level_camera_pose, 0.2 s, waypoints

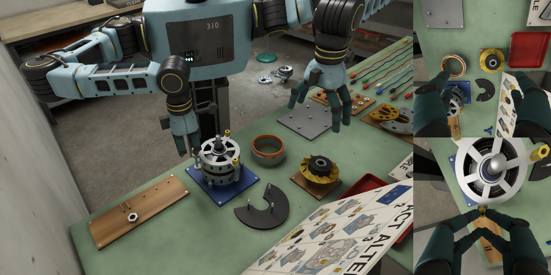R -93 485 521, 0 100 0, 33 0 -94, 6, tips 19 -10 128, 19 12 130, -19 4 129, -19 -5 129. L 232 391 524, 0 100 0, 59 0 -81, 110, tips 19 63 131, 19 -63 131, -19 -63 131, -19 63 132. Base. Camera 611, -6 65 76, 100 9 0
R477621380500600500533500406006t500500500i500500500m500500500r500500500 L558598381500600500559500419110t500500500i500500500m500500500r500500500 B500500500

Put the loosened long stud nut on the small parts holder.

R479621378500600500586500450000t500531478i500454455m500458455r500542456 Lt500501500i500499500m500499500r500501500
